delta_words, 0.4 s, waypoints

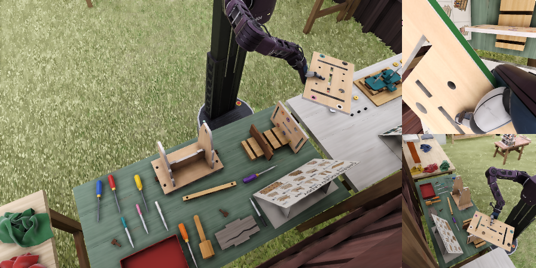R 553 873 778, 96 1 -30, -8 97 -23, 6, tips 13 27 104, 17 46 106, 5 45 105, -10 42 103, -23 41 92. Base. Camera 1300, 1 87 50, 100 -1 0

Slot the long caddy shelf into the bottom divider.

R left 4 near 2 tipaway 0 close 6t501536482i499478489m499490495r501492496l500501500 B505429398
